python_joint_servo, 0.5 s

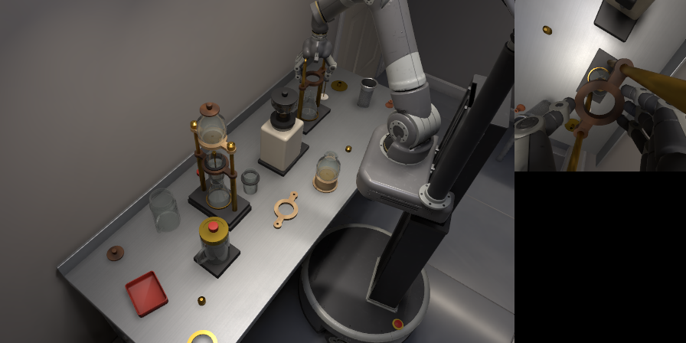R joints 32 31 -12 102 -6 56 -75, 475 -358 1018, 1 0 -100, 98 22 1, 83, tips 0 -55 176, 30 43 178, 0 51 178, -30 43 178. Torso joints 832. Base. Camera 123 1011 2064, 26 -59 -77, -91 -41 1
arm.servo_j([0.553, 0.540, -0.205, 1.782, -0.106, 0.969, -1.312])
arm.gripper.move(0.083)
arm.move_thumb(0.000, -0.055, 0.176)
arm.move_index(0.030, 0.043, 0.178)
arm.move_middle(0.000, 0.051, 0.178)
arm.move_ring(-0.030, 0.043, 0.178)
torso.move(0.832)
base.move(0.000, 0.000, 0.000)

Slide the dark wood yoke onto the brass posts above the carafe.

arm.servo_j([0.554, 0.544, -0.205, 1.782, -0.104, 0.964, -1.311])
arm.gripper.move(0.088)
arm.move_thumb(0.000, -0.058, 0.176)
arm.move_index(0.030, 0.046, 0.178)
arm.move_middle(0.000, 0.055, 0.178)
arm.move_ring(-0.030, 0.047, 0.178)
